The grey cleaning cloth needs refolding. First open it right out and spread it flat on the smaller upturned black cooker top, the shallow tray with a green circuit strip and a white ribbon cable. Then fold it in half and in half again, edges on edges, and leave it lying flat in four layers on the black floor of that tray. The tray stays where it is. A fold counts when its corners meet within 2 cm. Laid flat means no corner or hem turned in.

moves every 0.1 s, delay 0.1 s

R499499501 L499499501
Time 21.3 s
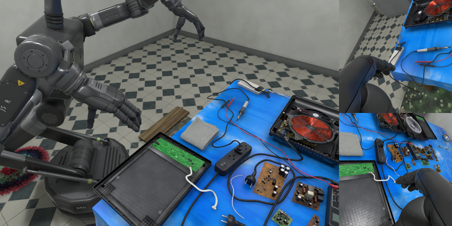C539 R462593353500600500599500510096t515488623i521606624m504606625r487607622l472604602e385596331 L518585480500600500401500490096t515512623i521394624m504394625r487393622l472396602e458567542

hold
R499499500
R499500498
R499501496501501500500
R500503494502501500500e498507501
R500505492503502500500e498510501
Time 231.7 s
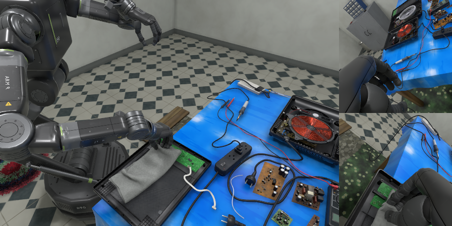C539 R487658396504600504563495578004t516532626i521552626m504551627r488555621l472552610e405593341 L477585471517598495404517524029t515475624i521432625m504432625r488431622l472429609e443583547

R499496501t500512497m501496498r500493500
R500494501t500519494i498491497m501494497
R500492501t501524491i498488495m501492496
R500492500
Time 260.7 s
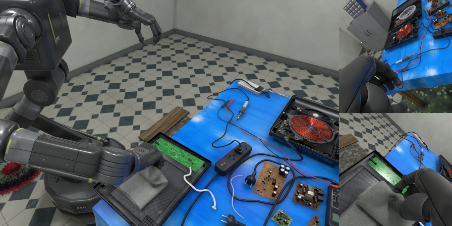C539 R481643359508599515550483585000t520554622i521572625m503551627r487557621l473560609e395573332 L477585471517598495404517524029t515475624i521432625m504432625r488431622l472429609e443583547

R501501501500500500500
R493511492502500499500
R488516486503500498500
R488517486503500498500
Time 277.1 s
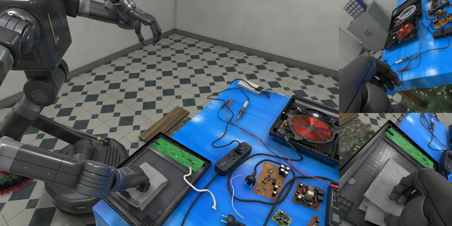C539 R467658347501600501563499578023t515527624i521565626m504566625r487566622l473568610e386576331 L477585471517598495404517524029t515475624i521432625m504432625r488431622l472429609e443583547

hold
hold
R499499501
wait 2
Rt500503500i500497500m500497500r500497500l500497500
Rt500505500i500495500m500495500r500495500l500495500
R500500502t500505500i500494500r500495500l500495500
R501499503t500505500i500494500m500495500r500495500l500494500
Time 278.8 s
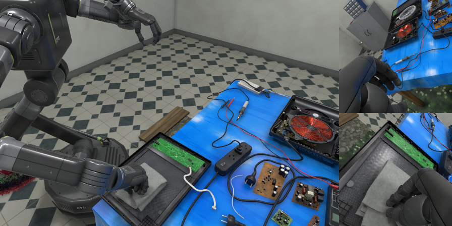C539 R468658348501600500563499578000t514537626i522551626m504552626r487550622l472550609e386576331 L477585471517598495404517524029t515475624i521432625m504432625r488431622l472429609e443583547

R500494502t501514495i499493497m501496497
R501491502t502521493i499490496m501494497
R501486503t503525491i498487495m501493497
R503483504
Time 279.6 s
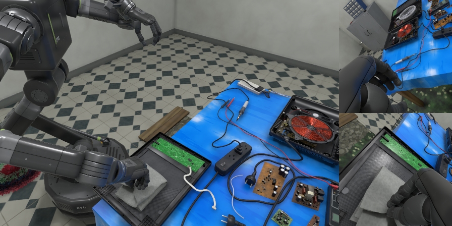C539 R469652349501600500563499578000t514538626i520550626m504552626r487547622l472549609e387571330 L477585471517598495404517524029t515475624i521432625m504432625r488431622l472429609e443583547

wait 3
R505484506499500501500
R510470512
R516461518498500502500e515470497
R517464522498500502500e522463499
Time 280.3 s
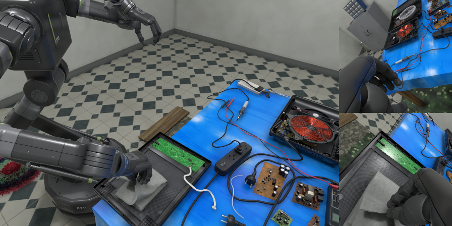C539 R472646352500600500563500578000t514538626i520550626m504552626r487547622l472549609e388568330 L477585471517598495404517524029t515475624i521432625m504432625r488431622l472429609e443583547

R522467527498500502500e538444504
R525471530498500502500
R528479533497500502500
R529487535497500502500
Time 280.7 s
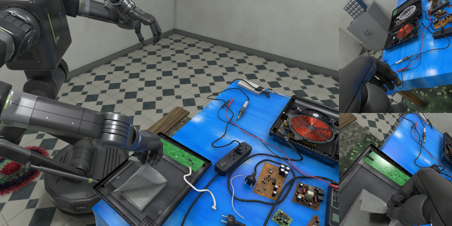C539 R480634361497600497563505577000t514538626i520550626m504552626r487547622l472549609e400550331 L477585471517598495404517524029t515475624i521432625m504432625r488431622l472429609e443583547

R528496535497500502500
R527504534497500502500
R526512534497500503500
R525517533496500503500
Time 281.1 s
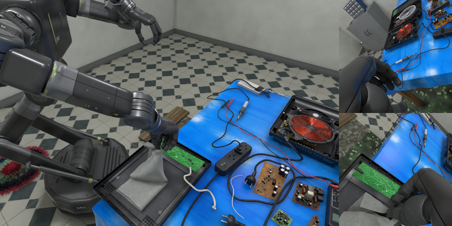C539 R491634374493599492563510577000t514538626i520550626m504551626r487547622l472549609e418539340 L477585471517598495404517524029t515475624i521432625m504432625r488431622l472429609e443583547

R522520528496500502500
R517521523497500502500
R513522519497500502500e528509523
R510522516497500502500e530506528
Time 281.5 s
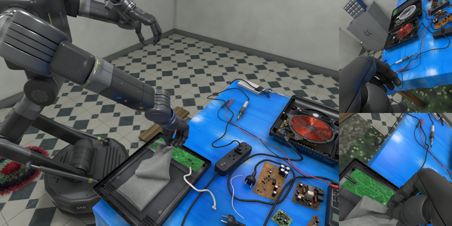C539 R499642384489599488562517577000t514538626i520550626m504551626r487547622l472549609e434539350 L478585471517598495404517524029t515475624i521432625m504432625r488431622l472429609e443583547

R507514510e520499522
hold
hold
hold
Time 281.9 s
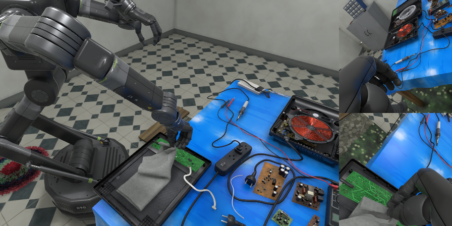C539 R502647387487598485562519576000t514538626i520550626m504551626r487547622l472549609e442540358 L478585471517598495404517524029t515475624i521432625m504432625r488431622l472429609e443583547

R498499500
R499499501
hold
R499497501 L499503501e500510495
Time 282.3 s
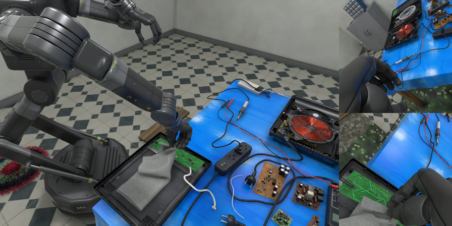C539 R501647387488598486562519576000t514538626i520550626m504551626r487547622l472549609e442540358 L477585471517598495404517524029t515475624i521432625m504432625r488431622l472429609e443583547

Re499501499 L499508501e500521491
Re498502498 L499513501e500531487
Re498503497 L500516501e502535486
Re497504497 L499518501e503536485
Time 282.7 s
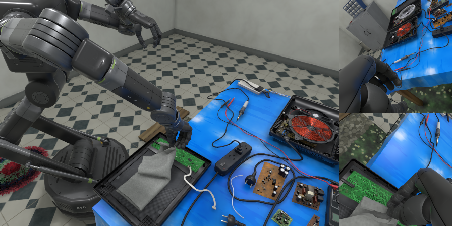C539 R501647387488598486562519576000t514538626i520550626m504551626r487547622l472549609e442541358 L478589471517598495404517524029t515475624i521432625m504432625r488431622l472429609e443590545

Re497504497 L499518501500500500500e503535485
R500498501e498504498 L498514501e503531486
R500499501e499504499 L498510500e502525486
Re500503499 L498505501e500519487
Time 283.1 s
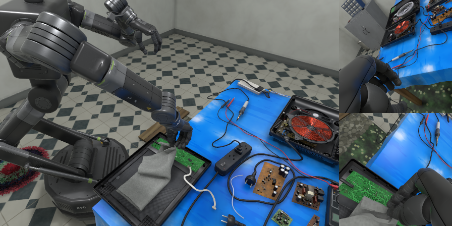C539 R501647387488598486562519576000t514538626i520550626m504551626r487547622l472549609e441542357 L478596471516599495404517524029t515475624i521432625m504432625r488431622l472429609e444603540

Le499511490
hold
hold
hold
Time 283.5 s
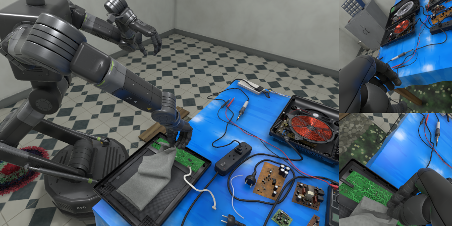C539 R501647387488598486562519576000t514538626i520550626m504551626r487547622l472549609e440542356 L477596471517598495404517524029t515475624i521432625m504432625r488431622l472429609e444608536

R499500501
R501505503
R502511505e505514499
R504514507499500499500e506519498
R503514506500500499500
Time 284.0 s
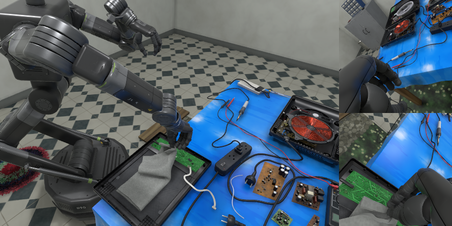C539 R502649388487598486562519576000t514538626i520550626m504551626r487547622l472549609e441544357 L477597471517599495404517524029t515475624i521432625m504432625r488431622l472429609e444608536

R503513505
R502512504501500499500
R501507503
hold
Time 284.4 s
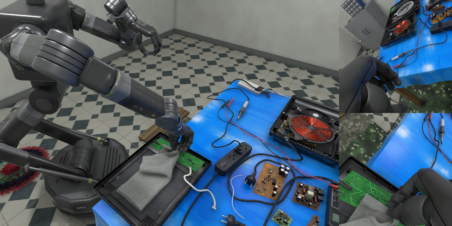C539 R503655389488598486562518576000t514538626i520550626m504551626r487547622l472549609e443550356 L477597471516599495404517524029t515475624i521432625m504432625r488431622l472429609e443608536

hold
hold
R499499502500500499500
Rt503518494i500492497m500497498r500503500l500503501
R500499503t502504497i501506501m500506499r500510500l499510501
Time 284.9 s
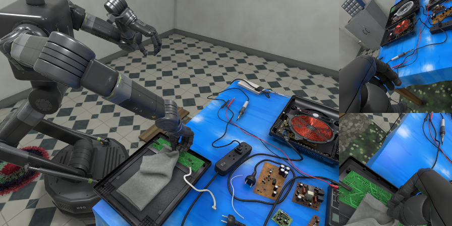C539 R504656390489598486562518576000t514538626i520550626m504551626r487547622l472549609e443551356 L477597471517599495404517524029t515475624i521432625m504432625r488431622l472429609e443608536

R501498503501500500500t501492498i501513500m500513499r500514500l500517501
R502497505t501489499i500515500r500515500l500516500
R503497506t501487500i500514500m500510500r500511500l501509499
R503496506t500494500i500506499m500504500l501504499
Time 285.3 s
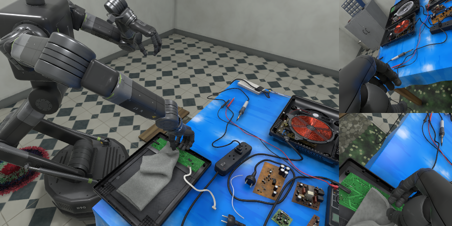C539 R504656391489599487562517577013t515534624i521561626m504562625r487560622l472564610e443551356 L477597471516599495404517524029t515475624i521432625m504432625r488431622l472429609e443608536

R503494506t500498500i500501499l501502500
R500487504
R495481503i500499500
R481478499501501499500
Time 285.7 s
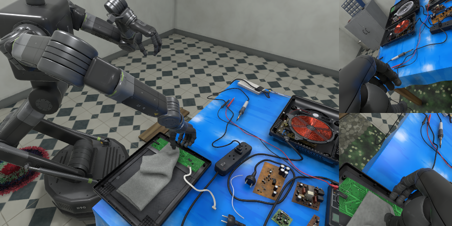C539 R506654393489599487562517577024t515527624i521567625m504566625r487566622l473568609e444550357 L478597471516599495404517524029t515475624i521432625m504432625r488431622l472429609e443608536

R467481495503500497500
R454485492504500496500
R449491490505500496500e457492469
R453500489505500496500e459501471
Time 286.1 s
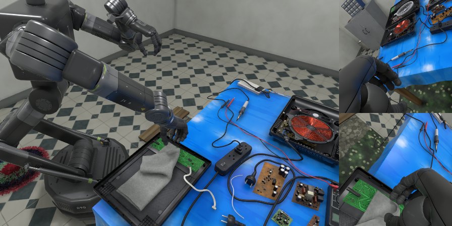C539 R496647391493599490563512577024t515527624i521566625m504566625r487566622l473569609e435544351 L477597471516599495404517524029t515475624i521432625m504432625r488431622l472429609e443608536

R460510488506500496500e462514472 L499499501
R466517487505500496500e462525472
R470519487505500497500e462529474
R480513491503500498500
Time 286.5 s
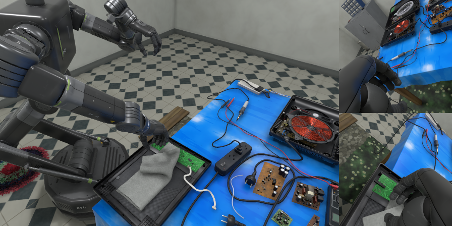C539 R480650387498600497563503577024t515527624i521566625m504566625r487566622l473569609e419547340 L477597471516599495404517524029t515475624i521432625m504432625r488431622l472429609e443608536

hold
hold
hold
hold
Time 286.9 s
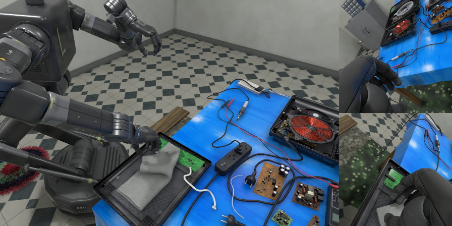C539 R475653385500600500563500577024t515527624i521566625m504566625r487566622l473569609e413552336 L477597471517599495404517524029t515475624i521432625m504432625r488431622l472429609e443608536

R498509501497500497500
R497517501495500494500
R497520502494499493500
R498514502496499495500
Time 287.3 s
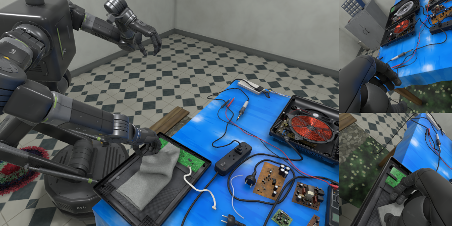C539 R475657385503600497563500577024t515527624i521566625m504566625r487566622l473569609e416552337 L477597471517599495404517524029t515475624i521432625m504432625r488431622l472429609e443608536

R499510501
R499506500
Rt500501500r500498500l500498500
R499500501t500505499i500498500m500499500r500495500l500495500
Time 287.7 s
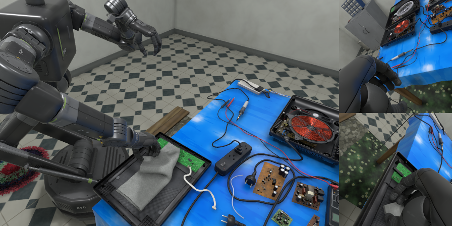C539 R475661385508600494563500578024t515527624i521566625m504566625r487566622l473569609e419553338 L477597471516599495404517524029t515475624i521432625m504432625r488431622l472429609e443608536

R499499501t501507499i500497500
Rm500498500
Rr500498500l500498500
Rt499500500r500498500l500498500
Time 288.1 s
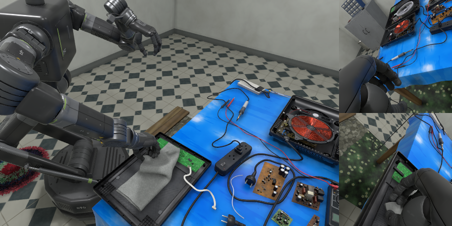C539 R475662385508599494563500578016t516533623i521563625m504565625r487562622l473564609e419553338 L477597471517599495404517524029t515475624i521432625m504432625r488431622l472429609e443608536

Rm500499500r500498500l500498500
Rt500503500i500498500m500498500l500498500
R499499501499501499500t501509497i500495498m500497499r500499500
Rt501513496i499492498m500496499r500499500
Rt501511496m500496499r500498500l500498500
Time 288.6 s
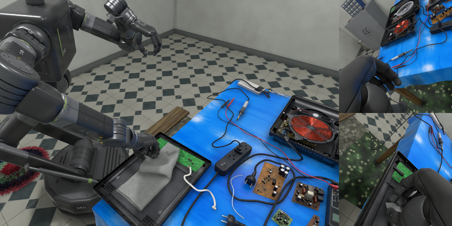C539 R475662385508599493563500577007t516539622i521560624m504562624r487559622l472561609e420553339 L477597471516599495404517524029t515475624i521432625m504432625r488431622l472429609e443608536

R499498501500500500500
R499498500t501506498i500495498m500497499r500498500
R499497500l500499500
Rt501506498
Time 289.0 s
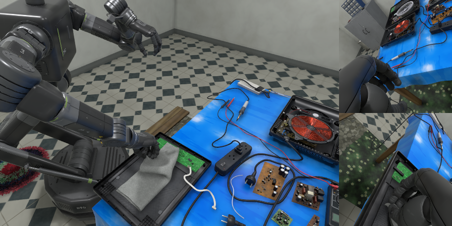C539 R475662385508599493563500577000t516543621i521558624m504559624r487557622l472559609e420552339 L477597471516599495404517524029t515475624i521432625m504432625r488431622l472429609e443608536

R499497501i500495499r500499500l500499500
R499497501501500501500
R500495501502500502500t501506498m500498500
R501492500503500503500t501506498i500495498r500499500l500499500
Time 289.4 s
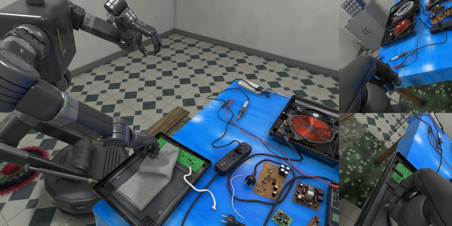C539 R475661385508600494563500577000t516545620i521556624m504558623r487556622l472558609e420552339 L477597471516599495404517524029t515475624i521432625m504432625r488431622l472429609e443608536

R502487500503500504500i500496499m500498500
R504482499503500506500t501504499r500498500l500498500
R505482499502500506500t501505499i499495499m500498500
R504488500i499494498
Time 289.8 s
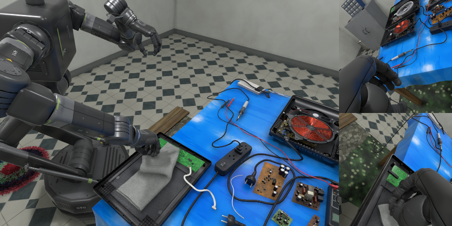C539 R476656384502600498563501578000t516546620i521556624m504556623r487555622l472557609e416553337 L477597471517599495404517524029t515475624i521432625m504432625r488431622l472429609e443608536

Rt501505498m500498500r500499500l500499500
Rt499494504i500498501m500499502r500495500l500495500
Rt499495504m500498502r500497500l500497500
Ri500496500m500497501
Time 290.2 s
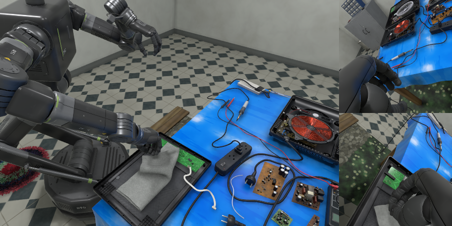C539 R477655384499600498563502577000t515544623i521556625m504554625r487552622l472553610e415553336 L477597471516599495404517524029t515475624i521432625m504432625r488431622l472429609e443608536

R499499501500498500500t500493501i500503500m500504500r500507500l500507500
R499500501498492499500t500488500i500510500m500511500r500514500l500511500
R499502502497485499500t500487500i500512500m500512500r501511500l500514500
R498503502496480499500m500509500r500509500
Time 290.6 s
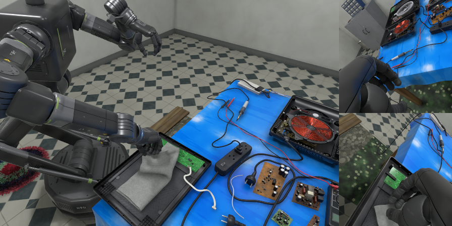C539 R477655384500600497558503581011t515534625i521560625m504560625r487560622l472561610e415554336 L477597471516599495404517524029t515475624i521432625m504432625r488431622l472429609e443608536

R498504503496479499500m500504500
R498503502496479499500r500503500
R498503502496478499500
R498503502496478499500
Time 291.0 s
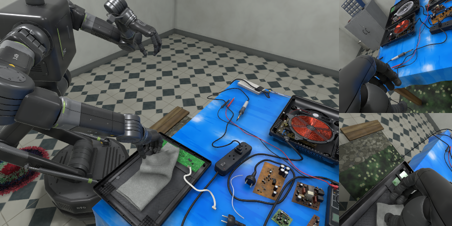C539 R476657385503600492534507594023t515528625i521566625m504566625r487566622l472568609e417558336 L477597471516599495404517524029t515475624i521432625m504432625r488431622l472429609e443608536

R498503503496479498500
R498503503496479498500
R499503502496481499500
R499504501497485499500
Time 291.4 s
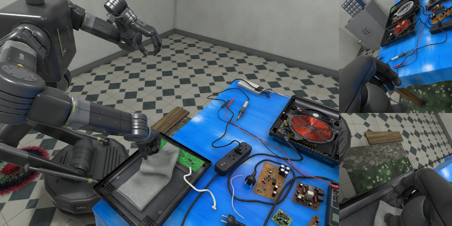C539 R476659385507599488507511599023t515528625i521566625m504566625r488566622l472568609e421559338 L477597471517599495404517524029t515475624i521432625m504432625r488431622l472429609e443608536

R499504501498491499500
R498504501
R498504501
R499503501
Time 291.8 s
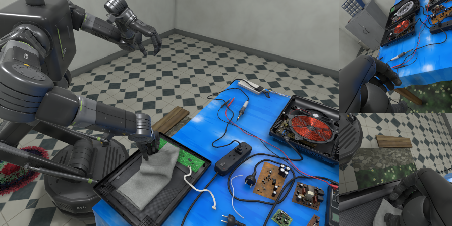C539 R476661385510599487496514599023t515528625i521566625m504566625r488566622l472568609e424559340 L477597471516599495404517524029t515475624i521432625m504432625r488431622l472429609e443608536

hold
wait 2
R499499500t500505500i500497500m500497500r500496500l500496500
R499499499t500507500i500496500m500495500r500494500l500494500
R499499498i500495500m500495500l501494500
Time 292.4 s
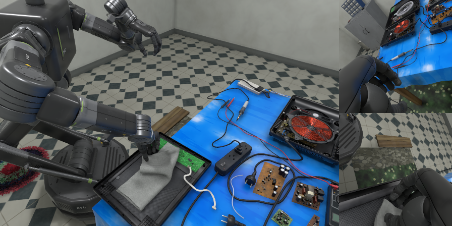C539 R476661385510599487497514599022t515528625i521565625m504565625r488566622l472567610e425560340 L477597471516599495404517524029t515475624i521432625m504432625r488431622l472429609e443608536

R499499498t500506500i500495500m500495500r500494500l501494500
Rt500506500i500495500m500495500r500494500l500494500
R499499499t500506500i500495500m500495500r500494500l500494500
R499499499t500506500i500495500m500495500r500494500l500494500
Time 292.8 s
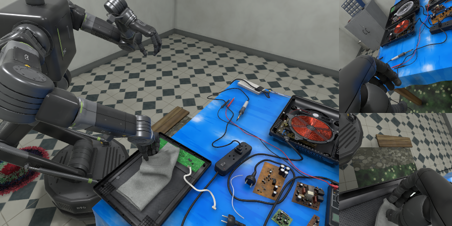C539 R476661384510599487497514599008t515536625i521559625m504559625r488558622l472559610e424560340 L477597471516599495404517524029t515475624i521432625m504432625r488431622l472429609e443608536

R499499498t500507499i500495500m500495500r500494500l500494500
R499498499t500507499i500494500m500494500r500494499l500494500
R499498499t500508499i500493499m500494499r500494499
R499498499t501503499i500492498m500493499
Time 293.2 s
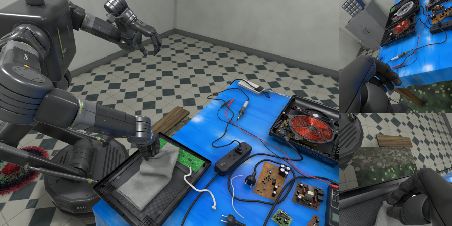C539 R476661384510599487497514599000t514540626i521555627m504554626r488551622l472552610e424560340 L477597471516599495404517524029t515475624i521432625m504432625r488431622l472429609e443608536

R499497499t501509497m501496498
R500495499t502518494i499489496m501493497
R500492499t502525492i499487495m501492496
R500486498t503526492i499486495
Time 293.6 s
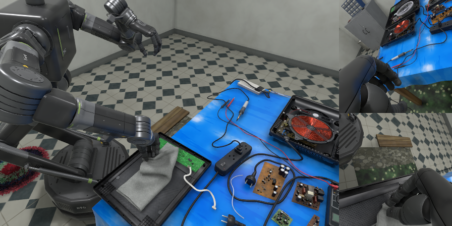C539 R476661383510599487497514599000t514539626i521552626m504552626r488547621l472549610e423560339 L477597471516599495404517524029t515475624i521432625m504432625r488431622l472429609e443608536

R499482497
R499485498t502521492
Rm501493497
hold
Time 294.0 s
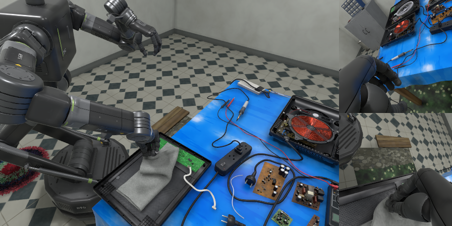C539 R476656382510599487497514599000t514546625i523550626m503549626r488547621l472549610e420559338 L477597471517599495404517524029t515475624i521432625m504432625r488431622l472429609e443608536

Ri496488495
hold
Rt501497500i498500500m500501499r500504500l500503500
hold
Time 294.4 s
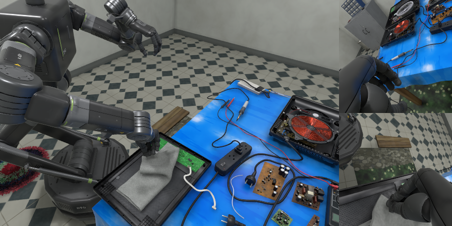C539 R476655382510599487497514599000t513546625i521551626m504549626r488547621l472549610e420559338 L477597471516599495404517524029t515475624i521432625m504432625r488431622l472429609e443608536

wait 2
Rt501501499
hold
Rt501502499
hold
